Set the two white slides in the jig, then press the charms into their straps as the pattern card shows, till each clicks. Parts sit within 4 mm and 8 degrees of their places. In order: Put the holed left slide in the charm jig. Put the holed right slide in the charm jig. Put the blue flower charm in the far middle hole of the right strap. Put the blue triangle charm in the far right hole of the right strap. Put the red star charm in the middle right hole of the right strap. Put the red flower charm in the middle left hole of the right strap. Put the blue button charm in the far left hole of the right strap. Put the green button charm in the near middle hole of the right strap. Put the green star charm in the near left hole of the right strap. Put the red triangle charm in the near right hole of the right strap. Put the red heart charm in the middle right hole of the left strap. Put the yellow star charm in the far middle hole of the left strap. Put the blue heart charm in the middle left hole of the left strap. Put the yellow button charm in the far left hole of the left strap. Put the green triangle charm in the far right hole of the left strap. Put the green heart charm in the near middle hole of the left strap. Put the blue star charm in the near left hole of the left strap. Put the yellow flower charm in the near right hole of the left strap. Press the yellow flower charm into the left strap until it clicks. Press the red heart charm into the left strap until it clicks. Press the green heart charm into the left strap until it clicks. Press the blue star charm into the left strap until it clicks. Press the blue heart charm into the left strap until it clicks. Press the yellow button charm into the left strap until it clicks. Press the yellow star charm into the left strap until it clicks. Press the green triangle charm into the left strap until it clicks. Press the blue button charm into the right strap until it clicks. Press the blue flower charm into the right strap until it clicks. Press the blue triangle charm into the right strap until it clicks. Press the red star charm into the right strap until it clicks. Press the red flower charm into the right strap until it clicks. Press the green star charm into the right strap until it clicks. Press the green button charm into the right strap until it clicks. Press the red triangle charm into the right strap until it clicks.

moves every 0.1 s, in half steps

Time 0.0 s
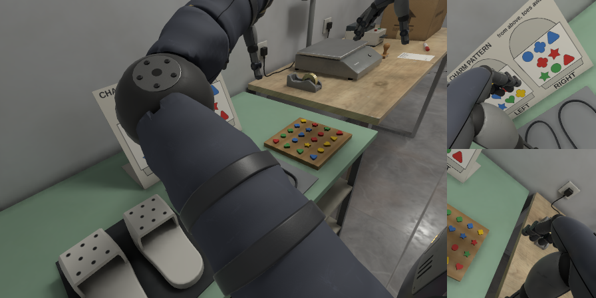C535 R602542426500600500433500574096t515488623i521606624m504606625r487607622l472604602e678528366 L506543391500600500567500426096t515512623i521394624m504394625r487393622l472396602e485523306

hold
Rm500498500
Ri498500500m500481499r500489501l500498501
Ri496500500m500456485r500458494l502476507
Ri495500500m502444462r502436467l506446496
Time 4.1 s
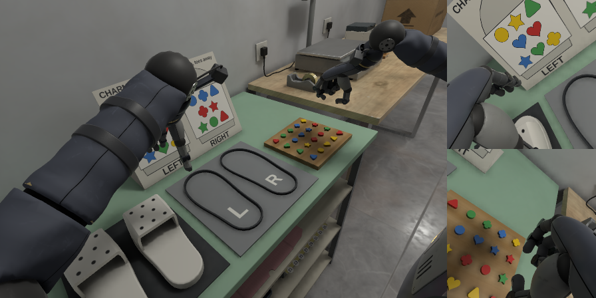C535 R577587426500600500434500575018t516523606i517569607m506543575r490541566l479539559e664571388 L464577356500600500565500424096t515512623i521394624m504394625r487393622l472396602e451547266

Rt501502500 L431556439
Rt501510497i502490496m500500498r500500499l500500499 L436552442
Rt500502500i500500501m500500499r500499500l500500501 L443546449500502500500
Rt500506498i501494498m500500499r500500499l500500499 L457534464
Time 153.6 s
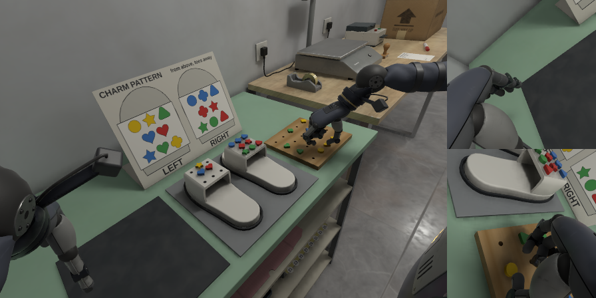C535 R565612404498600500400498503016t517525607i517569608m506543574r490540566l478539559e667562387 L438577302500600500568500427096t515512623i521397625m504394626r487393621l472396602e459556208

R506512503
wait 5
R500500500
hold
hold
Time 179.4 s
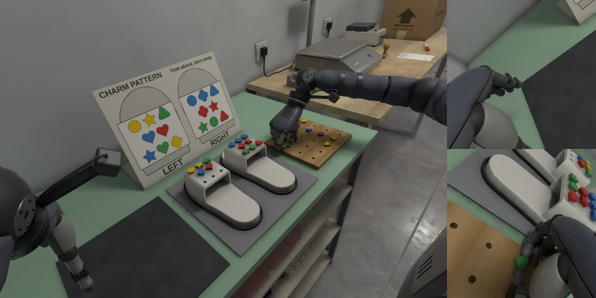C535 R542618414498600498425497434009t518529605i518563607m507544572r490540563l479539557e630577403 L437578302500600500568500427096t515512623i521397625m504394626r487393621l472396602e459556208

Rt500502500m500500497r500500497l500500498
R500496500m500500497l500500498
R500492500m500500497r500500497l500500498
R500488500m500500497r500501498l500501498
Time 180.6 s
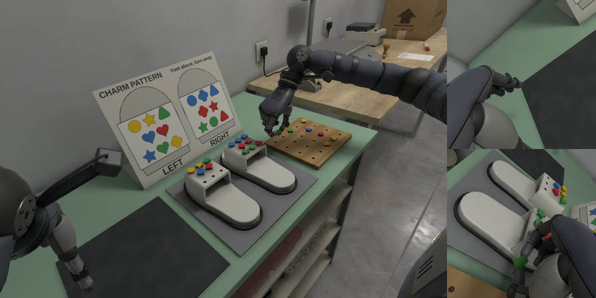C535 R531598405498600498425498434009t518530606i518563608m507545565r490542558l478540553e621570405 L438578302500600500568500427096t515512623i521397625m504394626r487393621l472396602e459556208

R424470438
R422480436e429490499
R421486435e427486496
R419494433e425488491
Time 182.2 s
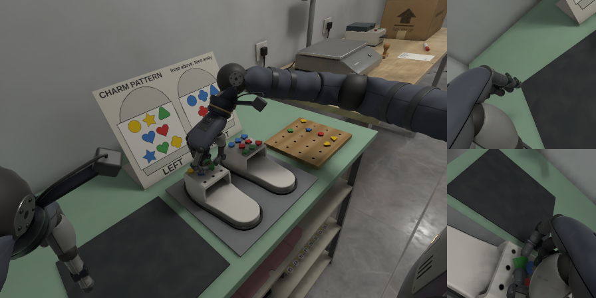C535 R484596368498600498425497434009t518530606i518563608m507545565r490542558l478540553e577567397 L438578302500600500568500427096t515512623i521397625m504394626r487393621l472396602e459556208

hold
hold
hold
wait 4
R500510500500498500500
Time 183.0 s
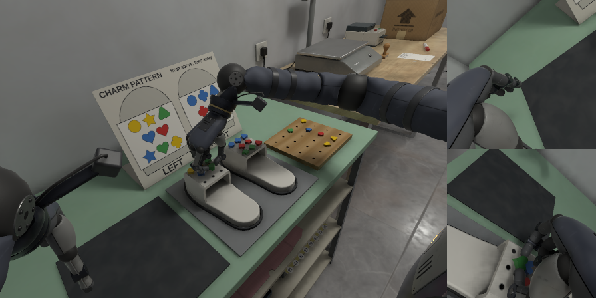C535 R484596368498600498425497433009t517530606i518563608m507545565r490542558l478540553e577567397 L437578302500600500568500427096t515512623i521397625m504394626r487393621l472396602e459556208

R499522499500496500500
R499524499
R500518500
R500514500
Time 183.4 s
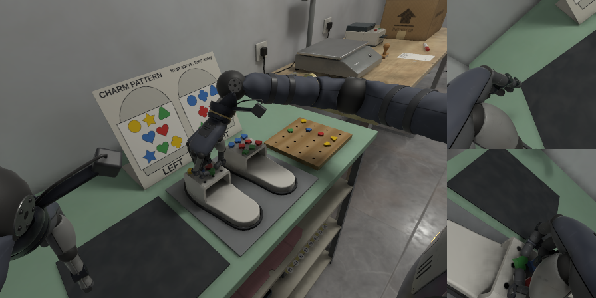C535 R484600368498600498427497432009t517530606i518563608m507545565r490542558l478540553e577569396 L437578302500600500568500427096t515512623i521397625m504394626r487393621l472396602e459556208

R500512500
R500508500
hold
hold
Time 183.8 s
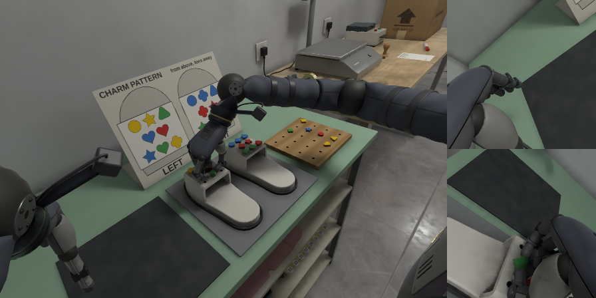C535 R484602368498600498427497432009t517530606i518562608m507545565r490542558l478540553e577570396 L438578302500600500568500427096t515512623i521397625m504394626r487393621l472396602e459556208

hold
hold
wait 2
Ri500498499
R500500500t500500499i500499500
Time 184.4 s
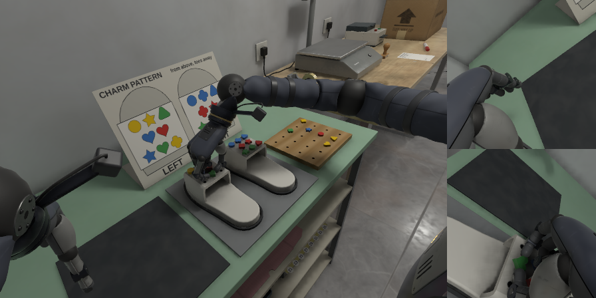C535 R484602368498600498427497432009t517530606i518563608m507545565r490542558l478540553e577570396 L437578302500600500568500427096t515512623i521397625m504394626r487393621l472396602e459556208

Rt500498500i500502500
Rt500497500i500503500
R500502500t499496500i499504499
Rt499496500i499504500
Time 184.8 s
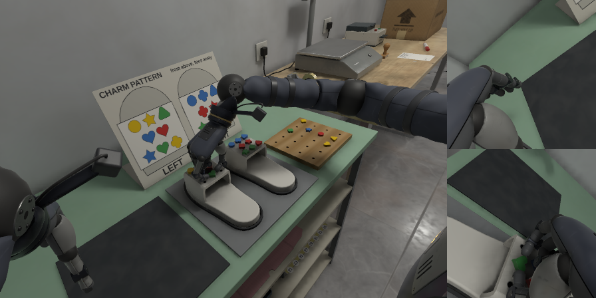C535 R484602368498600498427497432013t517527606i518565608m507545565r490542558l478540553e577570396 L437578302500600500568500427096t515512623i521397625m504394626r487393621l472396602e459556208

R500500500t500498500m500499504r500499503l500499502
Ri500502500m500500506r500498503l501498503
R500498500r500498504l501498503
R500496500m500500505r500499503l501499503
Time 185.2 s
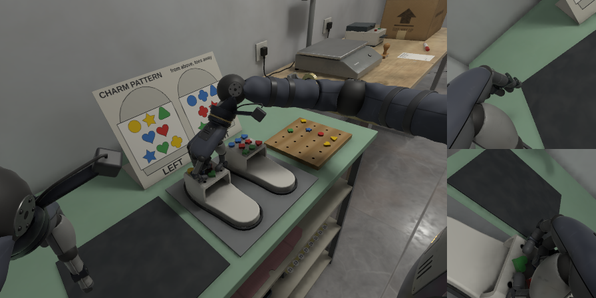C535 R484602368498600498427497432016t517525606i517569608m507544571r490540562l479539556e577570396 L437578302500600500568500427096t515512623i521397625m504394626r487393621l472396602e459556208

R500486500
R501476499r500500502
R513474510r500500502l500500501
R533478526500506500500m500500501l500500501
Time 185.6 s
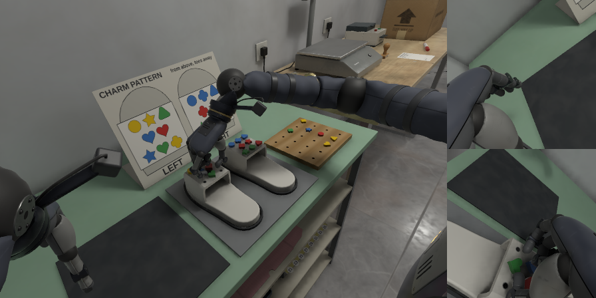C535 R485598369498600498427497432016t517525606i517569608m507544573r490539564l479538558e578568397 L437578302500600500568500427096t515512623i521397625m504394626r487393621l472396602e459556208

R554486545500514500500
R571492559500520500500r500501501l500501501
R578496567500524500500e594496532
R579498568500524500500
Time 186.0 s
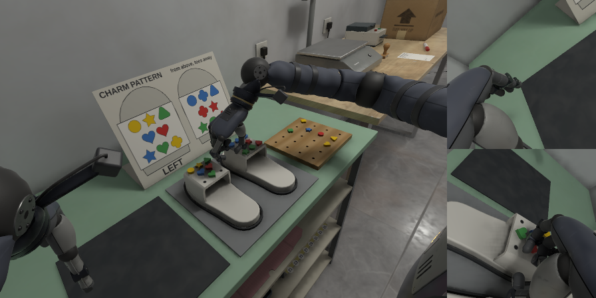C535 R499596380497600498418497443016t517525606i517569608m507544574r490540566l479539559e594568403 L438578302500600500568500427096t515512623i521397625m504394626r487393621l472396602e459556208

R579500568499524499500
R581502567500526497500
R581504567501526499500
R579506568500524500500e595494501
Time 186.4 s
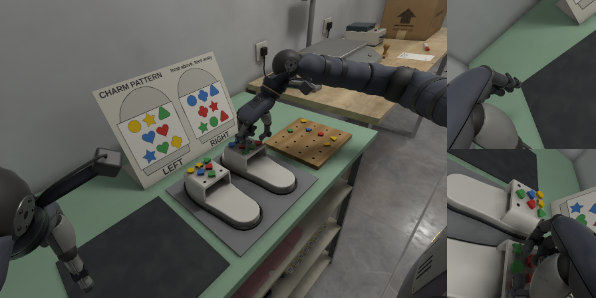C535 R514596393498600499410497457016t517525606i517569608m507544574r490540566l479539559e615569405 L437578302500600500568500427096t515512623i521397625m504394626r487393621l472396602e459556208

R579506568500524500500
R579508568500526500500
R581510567499526499500
R579510565499524499500
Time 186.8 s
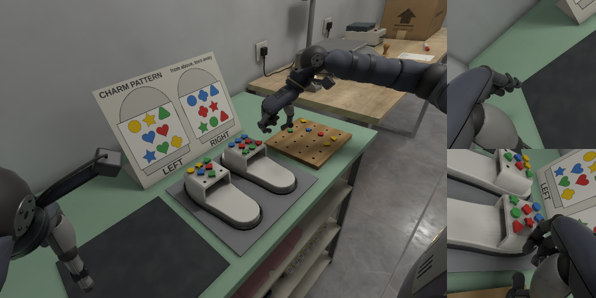C535 R534598409497600499403497478016t517525606i517569608m507544574r490540566l479539559e634568403 L438578302500600500568500427096t515512623i521397625m504394626r487393621l472396602e459556208

R578514567501524499500
R578516567501526499500
R578520567500526500500
R576526565500526500500
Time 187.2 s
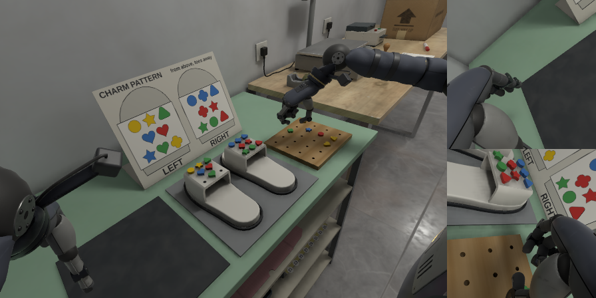C535 R551602423497600500400497496016t517525606i517569608m507544574r490540566l479539559e649567398 L437578302500600500568500427096t515512623i521397625m504394626r487393621l472396602e459556208

R571532559500524500500
R561536552500524500500
R544536538501522499500
R525534520501516499500
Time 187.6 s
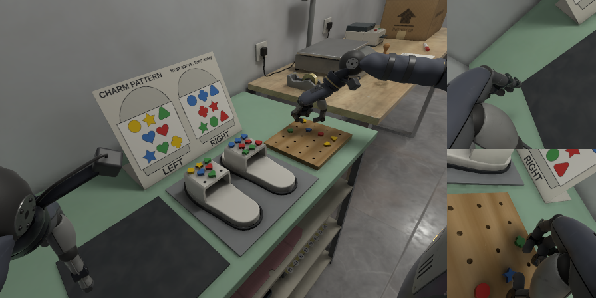C535 R564609434497600500401497514016t517525606i517569608m507544574r490540566l479539559e658566393 L438577302500600500568500427096t515512623i521397625m504394626r487393621l472396602e459556208

R511526509500510500500
hold
hold
hold
hold
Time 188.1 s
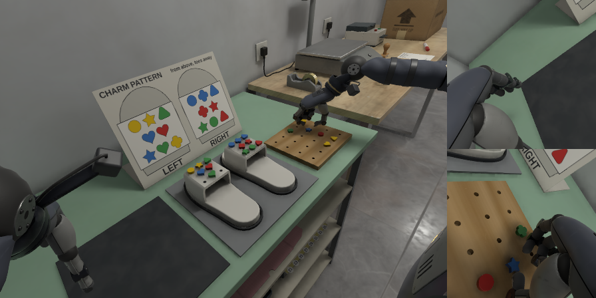C535 R566613435497600500402497519016t517525606i517569608m507544574r490540566l479539559e659566392 L438578302500600500568500427096t515512623i521397625m504394626r487393621l472396602e459556208

hold
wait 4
R500512500
R500522500
R500524500500498500500
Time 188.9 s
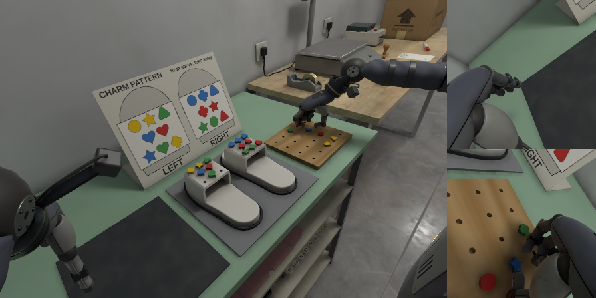C535 R566615435497600500402497518016t517525606i517569608m507544574r490540566l479539559e659567392 L438578302500600500568500427096t515512623i521397625m504394626r487393621l472396602e459556208

R500520500
R499514499
R499508499
R500502500
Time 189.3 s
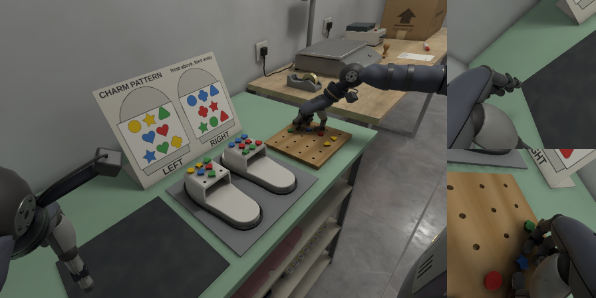C535 R565618435497600500402497518016t517525606i517569608m507544574r490540566l479539559e659568392 L438578302500600500568500427096t515512623i521397625m504394626r487393621l472396602e459556208

hold
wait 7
Rt500505500i500495500
hold
Rt501504500
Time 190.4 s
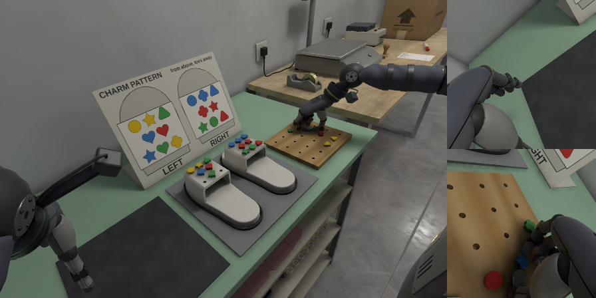C535 R566618435497600500402497518010t517529606i518565608m507544574r490540566l479539559e659568392 L438578302500600500568500427096t515512623i521397625m504394626r487393621l472396602e459556208

Rt501502500i501495500
Ri501495500
Rt500498500i500499500
Rt500501499i500499499m500500498r500500498l500500499
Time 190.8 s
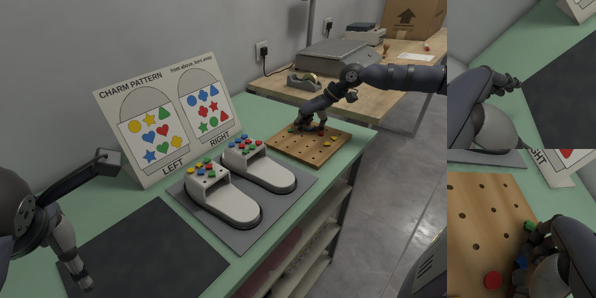C535 R565618435497600500402497518010t518528606i518563608m507544574r490540566l479539559e659568392 L437578302500600500568500427096t515512623i521397625m504394626r487393621l472396602e459556208

Ri500499498m500500497r500500497l501500497
Rt500504499i501496499
Rm500500497r500500497
R500498500m500500497r500500497l500500498
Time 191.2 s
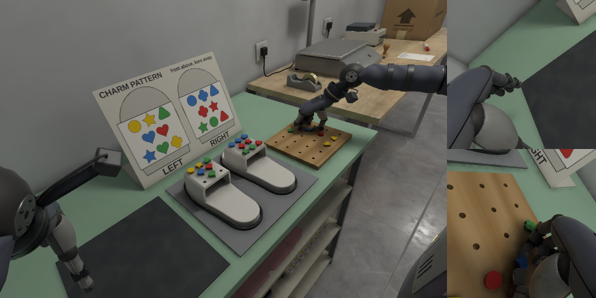C535 R566618435497600500402497518008t518530606i518562608m507544571r490540562l479539556e659568392 L438578302500600500568500427096t515512623i521397625m504394626r487393621l472396602e459556208

R500494500t500503499m500500497l500500498
R500488500i500496498m500500497r500500497l500500498
R500484500m500500497l500501498
R497474497
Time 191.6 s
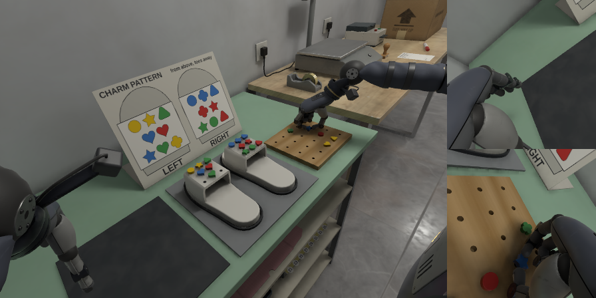C535 R565615435497600500402497518008t518531606i518562608m507544567r491540559l479540554e659567392 L438578302500600500568500427096t515512623i521397625m504394626r487393621l472396602e459556208

R492462491m500500498r499501499e496488504
R478452480e489488508
R460448464e481490512
R442452448e471500516
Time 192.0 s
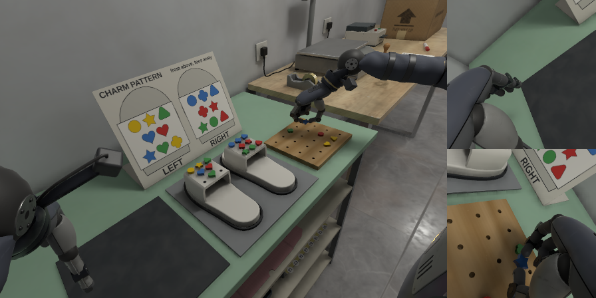C535 R559605429497600500402497518008t518531606i518562608m507544565r490541559l479540553e657565394 L438578302500600500568500427096t515512623i521397625m504394626r487393621l472396602e459556208

R432456441e456500523
R425466436
R422472433
R424478432
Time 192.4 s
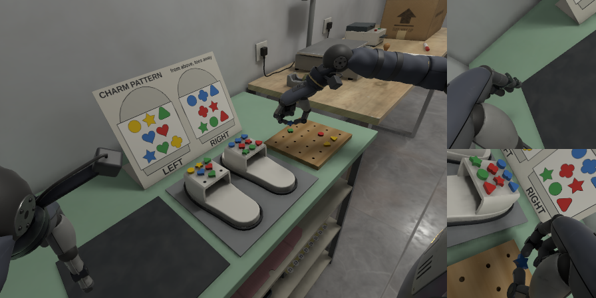C535 R543598416497600500402497518008t518531606i518562608m507544565r490541559l478540553e647566399 L437577302500600500568500427096t515512623i521397625m504394626r487393621l472396602e459556208

R424480432
R422484430500500500500
R421486432e419496520
R421490432e418492515
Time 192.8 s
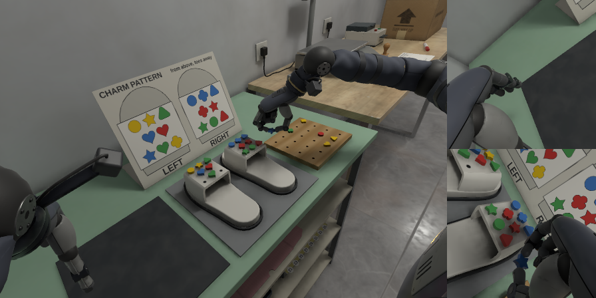C535 R525595401498600500402498518008t518531606i518562608m507544565r490541559l478540553e630566404 L438578302500600500568500427096t515512623i521397625m504394626r487393621l472396602e459556208

R422492430
R422492430
R421494432
R421496432
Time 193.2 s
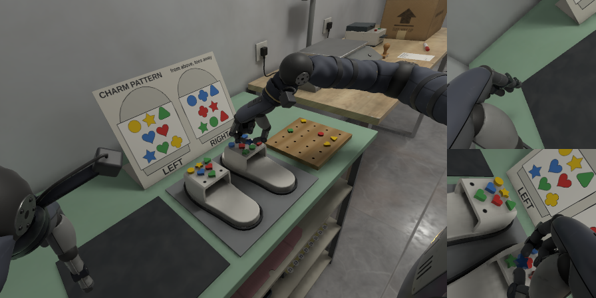C535 R508593387498600500402498518008t518531606i518562608m507544565r490541559l478540553e611565406 L438578302500600500568500427096t515512623i521397625m504394626r487393621l472396602e459556208

R422498430
R422500430
R422502430e407490475
R426504435
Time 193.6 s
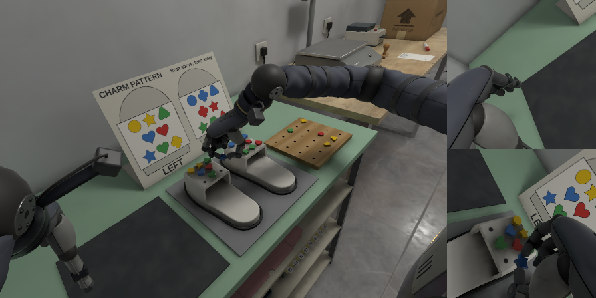C535 R493594374498600500402498518008t518531606i518562608m507544565r490541559l478540553e590564402 L437577302500600500568500427096t515512623i521397625m504394626r487393621l472396602e459556208

R433506442
R449510455
R465512470
R481510483
